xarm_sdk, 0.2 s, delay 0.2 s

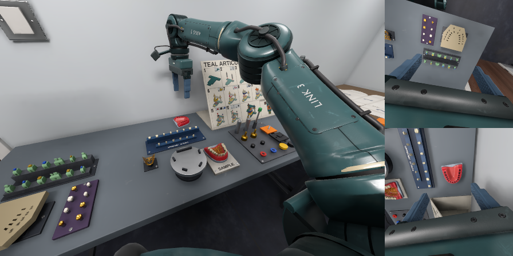R 607 -195 166, 0 1 -100, 99 12 0, 90. L 380 268 257, 0 0 -100, 0 100 0, 110. Base. Head -23 35. Camera 111 -34 345, 75 -32 -57, -39 -92 0
right.set_servo_cartesian([607.5, -194.8, 165.5, -179.8, -0.4, 97.1])
right.set_gripper_position(695)
left.set_servo_cartesian([380.3, 268.3, 257.2, 180.0, 0.1, -180.0])
left.set_gripper_position(850)
base.move(0.0, 0.0, 0.0)
head.move(-22.9, 35.0)

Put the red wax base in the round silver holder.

right.set_servo_cartesian([622.9, -203.6, 84.2, -180.3, -0.1, 92.2])
left.set_servo_cartesian([380.2, 268.5, 257.2, 180.0, 0.1, -180.0])
